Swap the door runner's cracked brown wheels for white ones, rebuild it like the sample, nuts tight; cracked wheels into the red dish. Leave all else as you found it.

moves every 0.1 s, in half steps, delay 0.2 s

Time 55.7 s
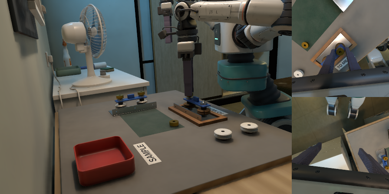C515 R524509547500600500485500401128e557455613 L531551449500600500528500596035e587495400

hold
hold
L500500500500474500500
L500500500500430500500
L500500500500400500500
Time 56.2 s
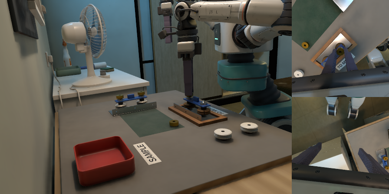C515 R524509547500600500485500401128e557455613 L531551449500600500528500596025e587495400

L500500500500392500500
L500500500500392500500
L500500500500390500500
L500500500500390500500
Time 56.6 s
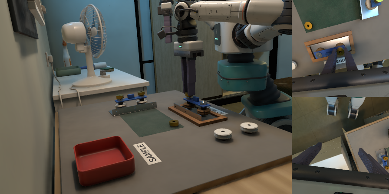C515 R524509547500600500485500401128e557455613 L531551449500600500463500593025e587495400

L500500500500390500500
L500500500500390500500e504498498
L500500500500390500500
L500500500500390500500
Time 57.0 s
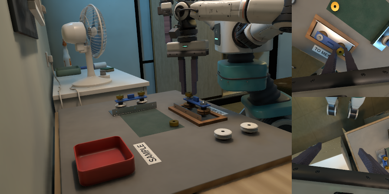C515 R524509547500600500485500401128e557455613 L531551449500600500406500535025e587493400

L500500500500390500500
L500500500500390500500
L500500500500392500500
L500500500500392500500
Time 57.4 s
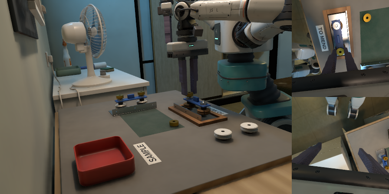C515 R524509547500600500485500401128e557454613 L531551449500600500411500454025e587492400

L500500500500390500500
L500500500500390500500
L500500500500390500500
L500500500500390500500e503488502
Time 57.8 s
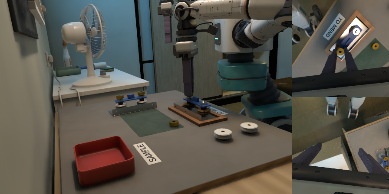C515 R524509547500600500485500401128e557454613 L531551449500600500474500403025e588490401

L500500500500390500500
L500500500500390500500
L500500500500390500500
L500500500500390500500
